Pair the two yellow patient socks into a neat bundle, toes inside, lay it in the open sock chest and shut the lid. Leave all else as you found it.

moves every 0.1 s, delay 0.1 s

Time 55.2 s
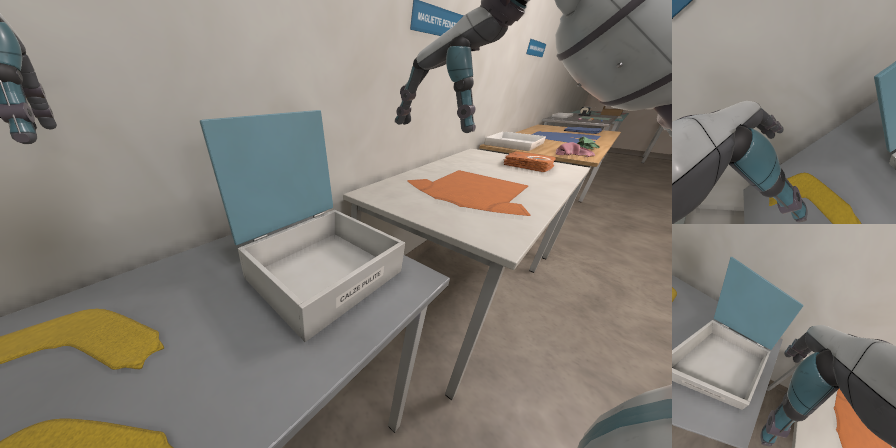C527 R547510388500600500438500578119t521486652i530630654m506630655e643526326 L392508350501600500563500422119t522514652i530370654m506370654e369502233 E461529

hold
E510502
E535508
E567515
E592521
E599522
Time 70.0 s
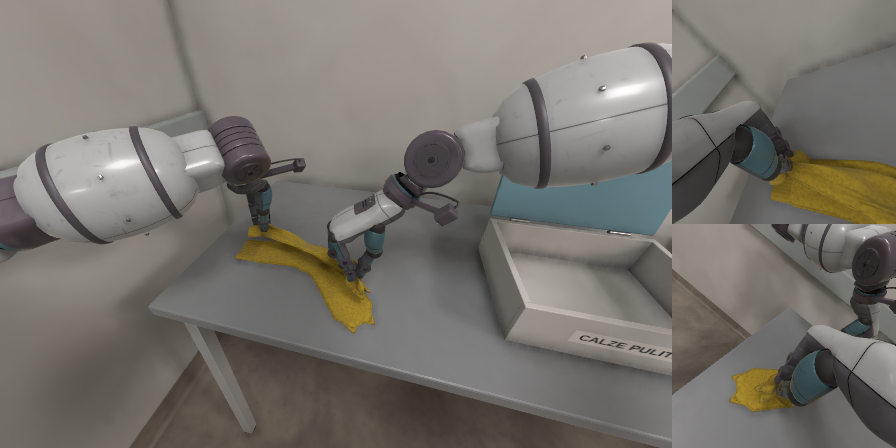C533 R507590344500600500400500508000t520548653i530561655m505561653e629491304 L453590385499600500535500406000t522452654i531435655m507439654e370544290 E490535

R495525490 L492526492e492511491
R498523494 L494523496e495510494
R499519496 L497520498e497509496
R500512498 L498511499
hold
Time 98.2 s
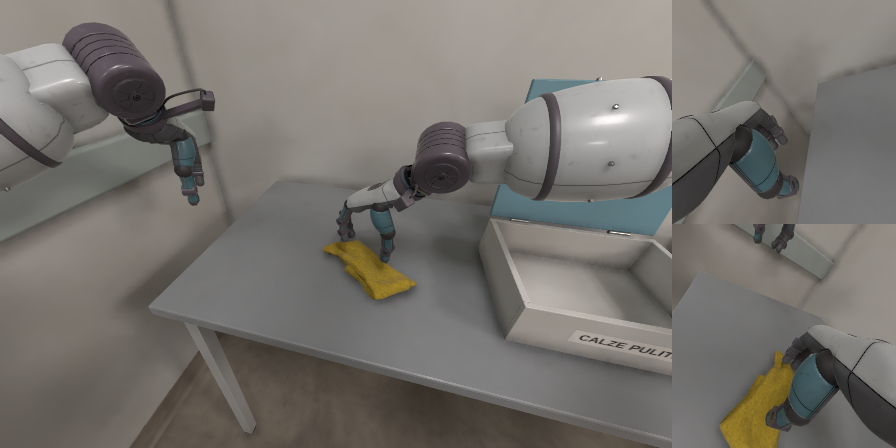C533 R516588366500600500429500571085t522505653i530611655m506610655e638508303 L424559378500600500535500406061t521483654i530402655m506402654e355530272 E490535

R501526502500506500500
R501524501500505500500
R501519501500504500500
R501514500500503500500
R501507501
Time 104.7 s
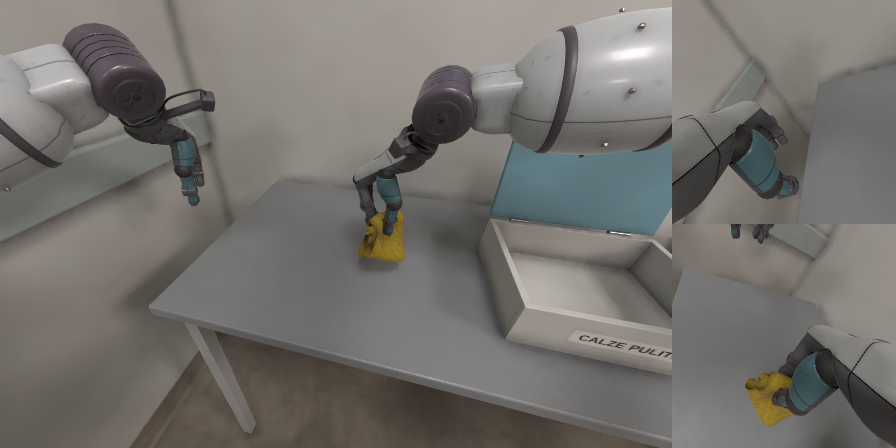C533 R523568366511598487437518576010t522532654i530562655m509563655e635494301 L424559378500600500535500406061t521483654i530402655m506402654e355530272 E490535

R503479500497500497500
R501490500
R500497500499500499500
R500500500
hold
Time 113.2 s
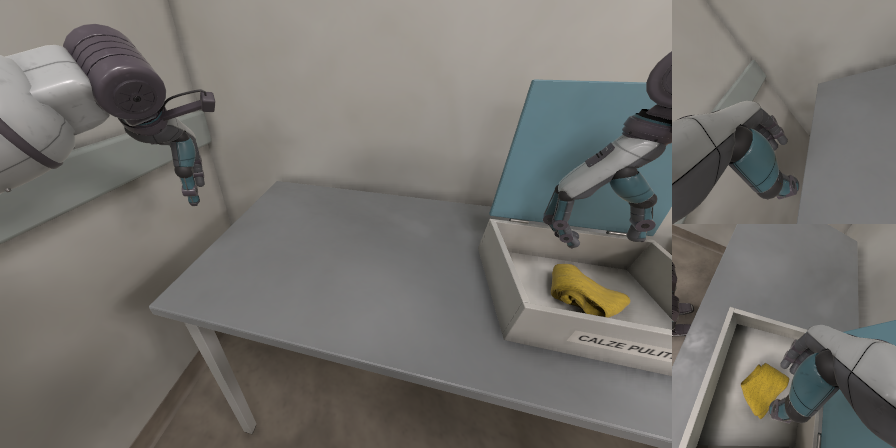C533 R620566347541587472428550549060t521518653i529598655m506598654e670526255 L424560379500600500535500406061t521483654i530402655m506402654e355530272 E490535

hold
hold
hold
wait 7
R503486504502505501500
R507471509505509503500
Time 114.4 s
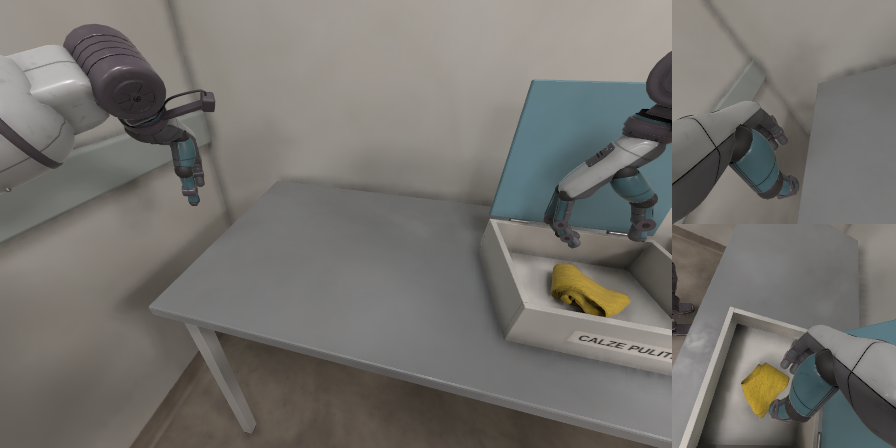C533 R621564347541587472429550551060t521518653i529598655m506598654e670526255 L424560378500600500535500406061t521483654i530402655m506402654e354530272 E490535

R510457513507513504500
R512451515508515505500
R513446517509516505500
R514447517509516505500
R514447516509516505500
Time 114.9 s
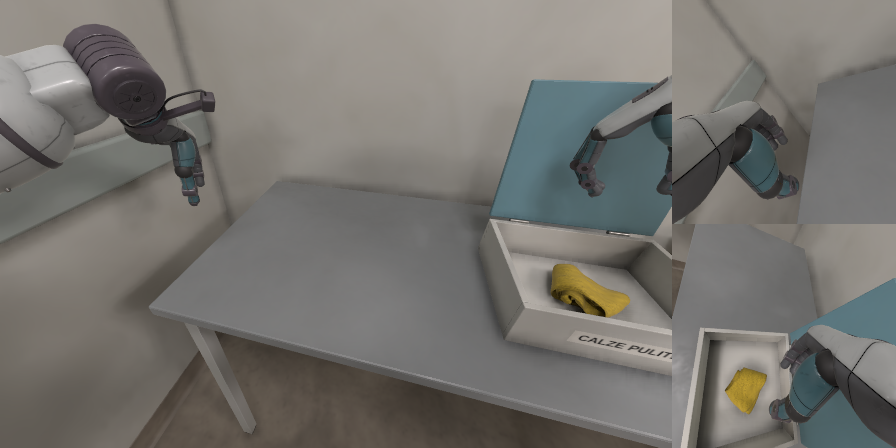C533 R626539356525594476442534574060t521518653i529598655m506598654e669521256 L424560379500600500535500406061t521483654i530402655m506402654e354530272 E490535

R513447515509516504500e497488504
R513447515509516504500e496486506
R513448516509516505500e495483507
R513449517509516505500e495481505
R513452519509516504500e494481506
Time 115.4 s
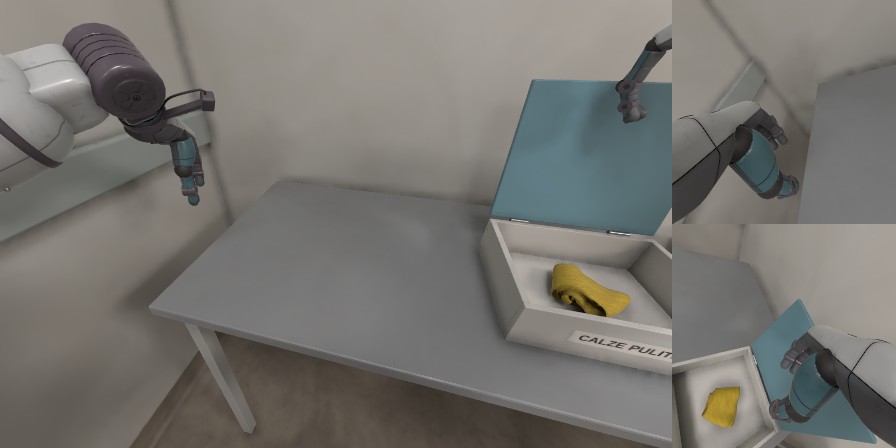C533 R633511364510598486465517592060t521518653i529598655m506598654e667513258 L424559378500600500535500406061t521483654i530402655m506402654e355530272 E490535

R514461527509515504500
R514473535508514504500
R514489542506512503500
R513501544505509502500
R511506537504506501500
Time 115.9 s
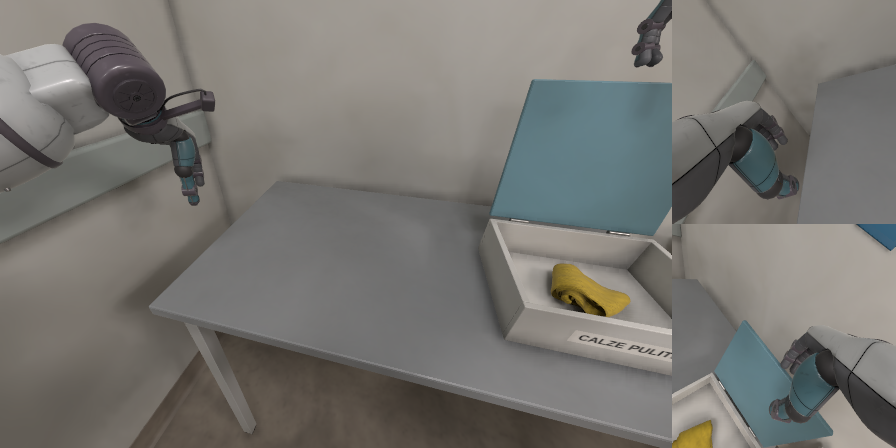C533 R639499383501600496487504599060t521518653i529598655m506598654e662502265 L424559378499600500535500406061t521483654i530402655m506402654e355530272 E490535

R507505526504504500500
R504503513
hold
R500501500
R500502500500500500500
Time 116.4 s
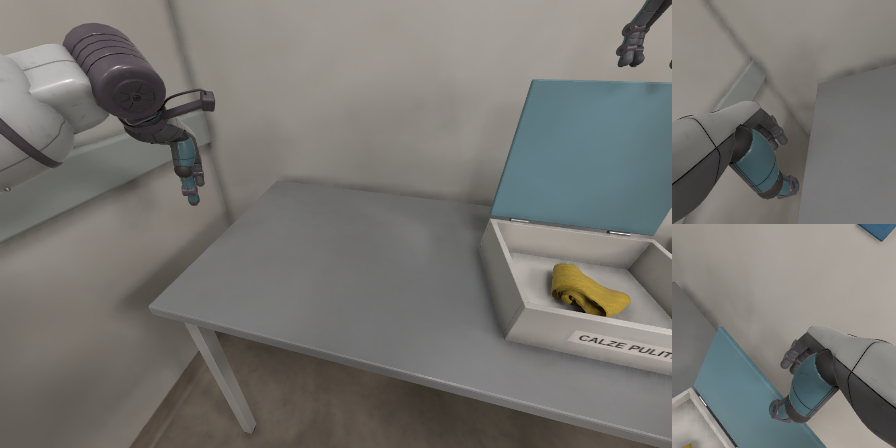C533 R641500390500600500491500600060t521518653i529598655m506598654e661501267 L424559378500600500535500406061t521483654i530402655m506402654e355530272 E490535

R500503500
R499513498
R498524495
R498532492
R498533489501500501500
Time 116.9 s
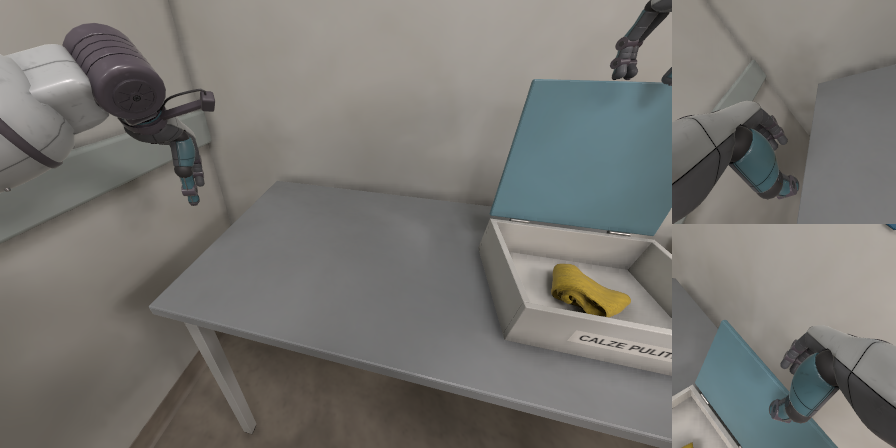C533 R641508388501600500491501600060t521518653i529598655m506598654e664506264 L424559378500600500535500406061t521483654i530402655m506402654e355530272 E490535

R496523484
R494511479502500501500
R493501477502500500500
R494499475502500500500
R492497469502500500500i501496500
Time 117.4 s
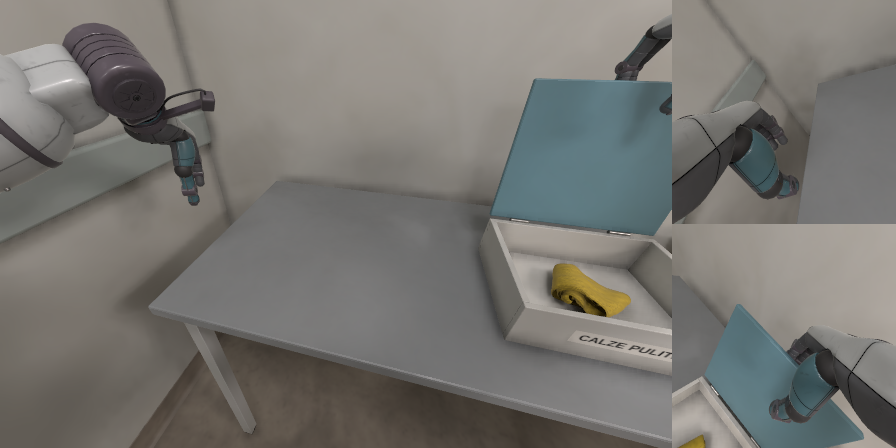C533 R638514378500600503491497600062t521518653i529602655m506598654e669518255 L424559378500600500535500406061t521483654i530402655m506402654e354530272 E490535

R491497463502500501500i501495500
R489499458502499501500i501494500
R488501455503499501500i501493500
R488505454i501493499
R489508454501500500500
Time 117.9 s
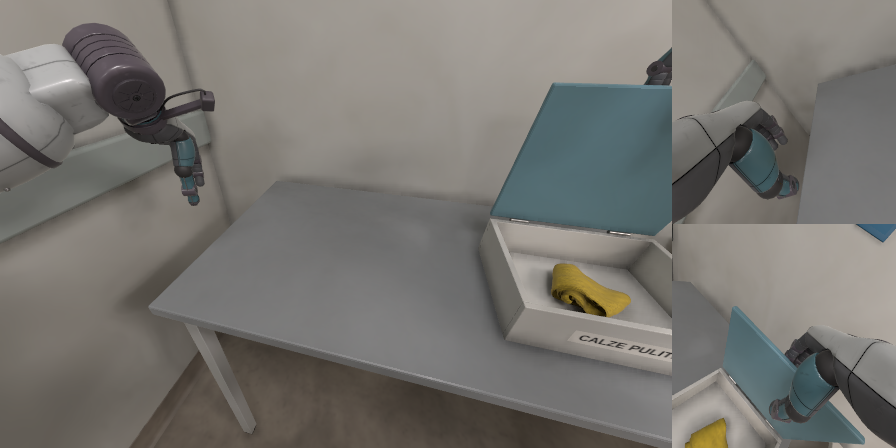C533 R632515357499600509491491599060t521518653i530599655m506598654e673535245 L424559378500600500535500406061t521483654i530402655m506402654e354530272 E490535

R489511456i500494499e503530481
R488513457498499500500e501525484
R489516458496499500500
R489518459495500500500i500497500
R490523461495500500500
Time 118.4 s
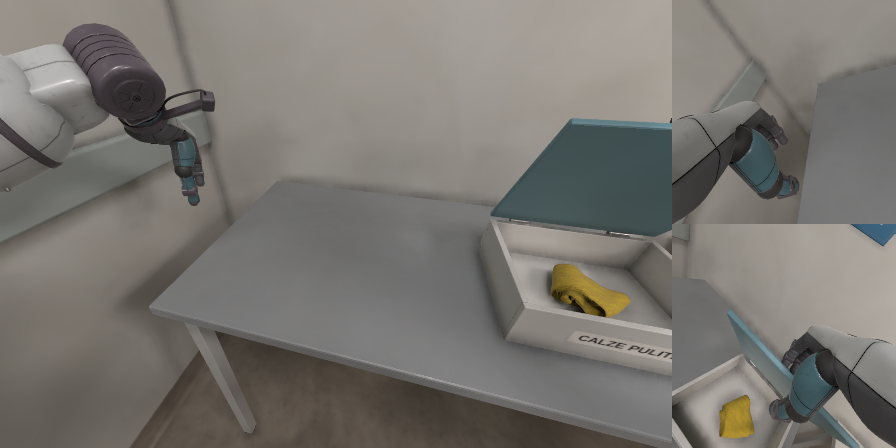C533 R627523335500600507491493599059t521518653i530596654m506598654e673551237 L424560379500600500535500406061t521483654i530402655m506402654e354530272 E490535

R490525463495500500500
R491528466495500500500i500499500
R491531468495500500500i499499500
R492534470495499500500
R492536472495499500500i499500500e495525474
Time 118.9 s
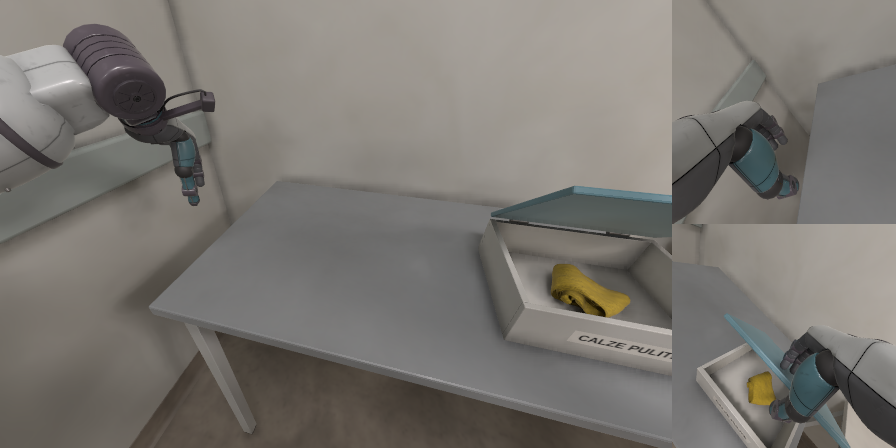C533 R622538316500600501491499600059t521518653i529596654m506598654e671568229 L424560379500600500535500406061t521483654i530402655m506402654e355530272 E490535

R493537475495500500500e496519467
R494537478495500500500e494518470
R495535483495500500500i501500500e495513469
R496533488495500500500i501501500e496508471
R497528491496500500500e496508477
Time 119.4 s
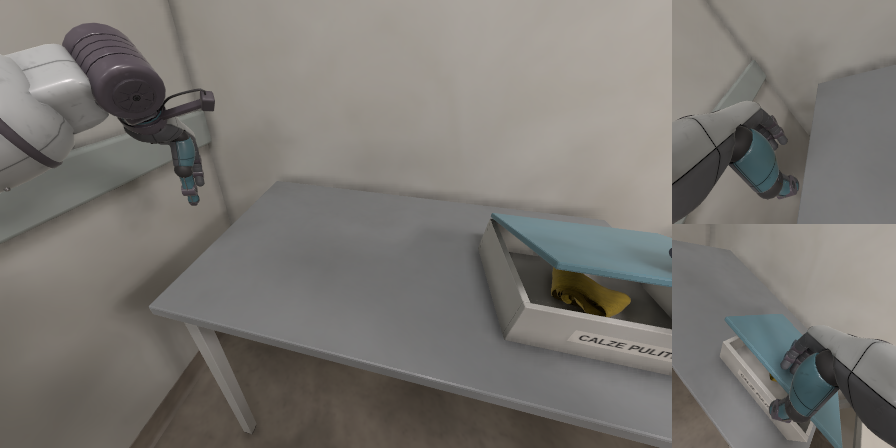C533 R619557306501600492491508599059t521518653i530597654m506598654e668576213 L424559379500600500535500406061t521483654i530402655m506402654e354530272 E490535

R498524493497500500500
R499521495498500500500
R499520497498500500500
R499519497498500500500
R499517497498500500500i500501501
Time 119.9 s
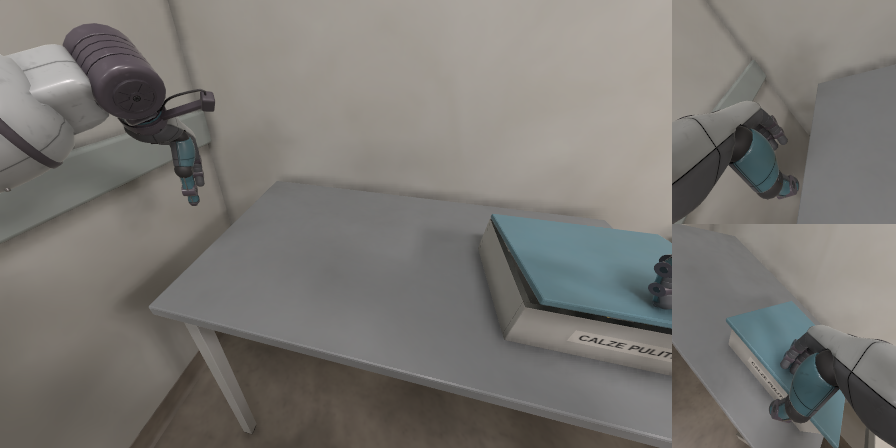C533 R618568303501599488491512599060t521518653i530598654m506598654e665581206 L424559378500600500535500406061t521483654i530402655m506402654e355530272 E490535

R499510497i500501500
R499504499
R500500500
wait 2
R500501500
R500503500
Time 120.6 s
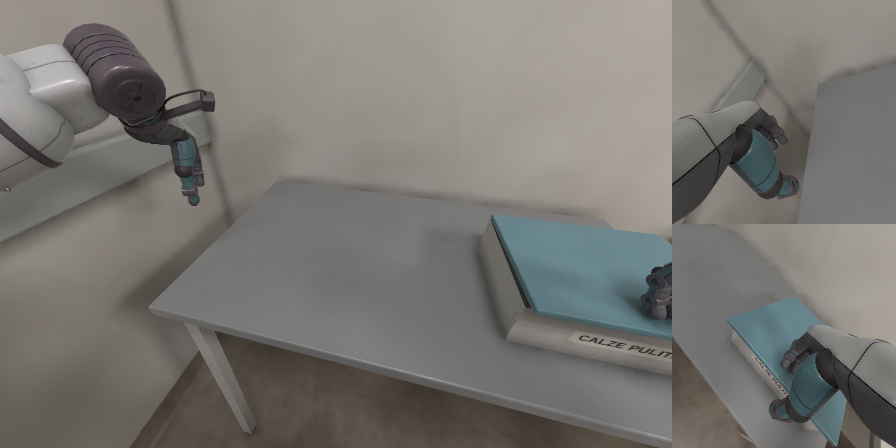C533 R618571302501599487491513599060t521518653i530599654m506598654e664582204 L424559378500600500535500406061t521483654i530402655m506402654e355530272 E490535

R500504500
R500504500i500499500
R500503500
R500503500
R500504500
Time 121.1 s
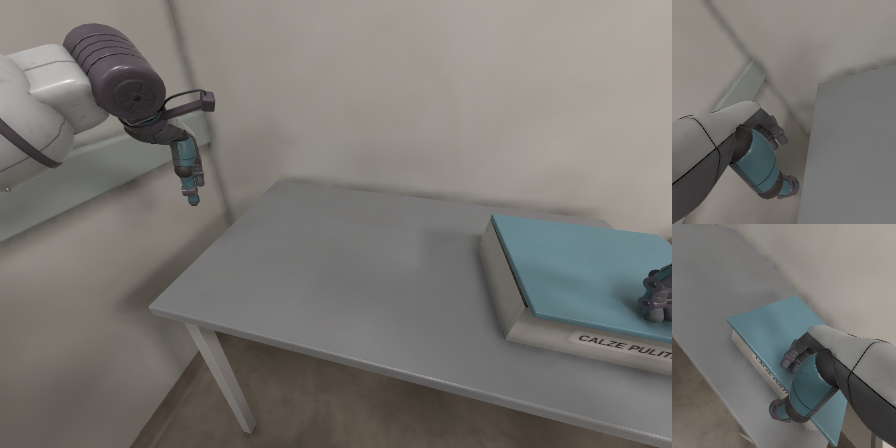C533 R618573302501599487491513599060t521518653i530598654m506598654e664583203 L424559378500600500535500406061t521483654i530402655m506402654e355530272 E490535

R500504500
R500504500
R500500500i500501500
hold
hold
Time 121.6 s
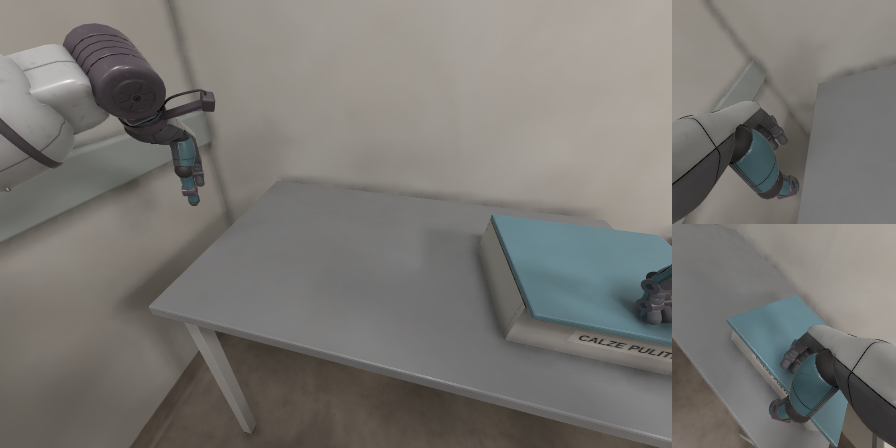C533 R618573302501599487491513599060t521518653i530598654m506598654e664584203 L424559379500600500535500406061t521483654i530402655m506402654e355530272 E490535

hold
hold
hold
R500487500
R500473500e511478510
R500460499e515466514
